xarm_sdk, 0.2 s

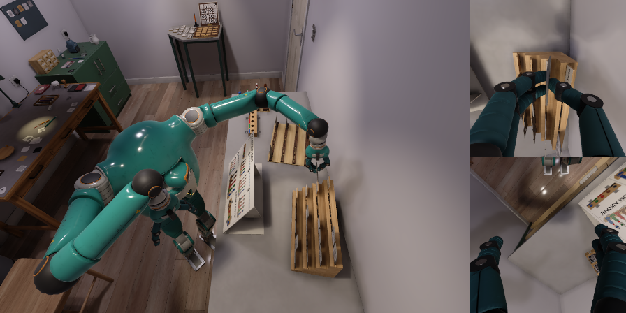R 352 -119 366, 0 0 -100, 0 100 0, 126, tips 0 -75 146, 12 74 147, -12 74 147. L 541 469 228, 15 8 -99, 84 51 17, 0, tips 0 7 144, 12 -6 146, -12 -6 146. Base. Camera 744 -174 1041, -49 43 -76, 73 68 -8
right.set_servo_cartesian([351.9, -119.1, 366.5, 180.0, 0.2, 179.9])
right.set_gripper_position(850)
right.move_thumb(0.0, -74.9, 145.6)
right.move_index(11.5, 73.6, 146.7)
right.move_middle(-11.5, 73.6, 146.7)
left.set_servo_cartesian([540.9, 469.0, 227.6, 170.4, 0.6, 121.1])
left.set_gripper_position(0)
left.move_thumb(0.0, 7.3, 144.3)
left.move_index(11.5, -6.4, 145.8)
left.move_middle(-11.5, -6.1, 146.3)
base.move(0.0, 0.0, 0.0)

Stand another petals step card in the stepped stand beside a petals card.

right.set_servo_cartesian([352.0, -119.3, 366.2, 179.9, 0.1, 179.9])
left.set_servo_cartesian([573.3, 425.5, 228.7, 169.8, 0.7, 121.4])
left.move_thumb(0.0, -19.4, 127.2)
left.move_index(11.5, 14.2, 134.3)
left.move_middle(-11.5, 15.9, 134.4)
